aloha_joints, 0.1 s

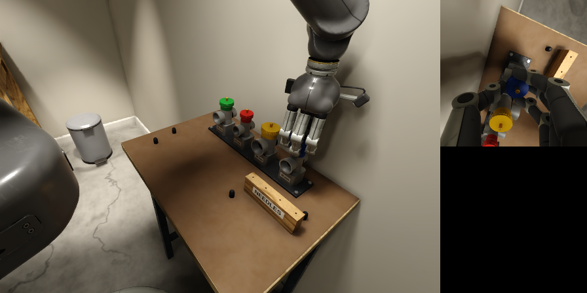R joints -14 57 -46 96 33 58 112, 608 -194 132, -2 -4 -100, -100 -2 2, 37, tips 0 -25 175, 30 7 172, 0 36 179, -30 13 175. Torso joints 886. Camera 118 -279 458, 65 45 -61, 58 -81 3
[-0.253, 0.995, -0.809, 1.670, 0.580, 1.010, 1.949, 0.24, 0.000, -0.025, 0.175, 0.030, 0.007, 0.172, 0.000, 0.036, 0.179, -0.030, 0.013, 0.175, 0.886]

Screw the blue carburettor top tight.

[-0.258, 0.988, -0.815, 1.684, 0.582, 1.010, 1.959, 0.16, 0.000, -0.023, 0.174, 0.030, 0.008, 0.173, 0.000, 0.033, 0.179, -0.030, 0.013, 0.175, 0.886]
